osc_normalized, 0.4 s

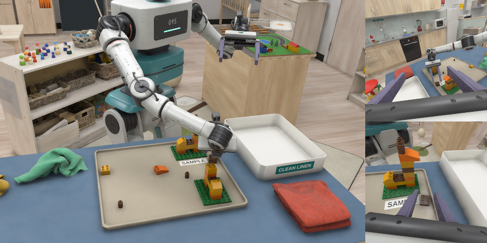R 486 -128 55, -45 58 -68, 80 61 -1, 48. L 417 96 349, 49 -80 -34, -85 -52 -1, 128. Base. Camera 1082 -1072 783, -55 69 -48, 77 64 4

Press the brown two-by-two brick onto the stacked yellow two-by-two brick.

[0.000, -0.001, -0.105, 0.000, 0.000, 0.000, 0.24, 0.000, 0.000, 0.000, 0.000, 0.000, 0.000, -1.00, 0.000, 0.000, 0.000]
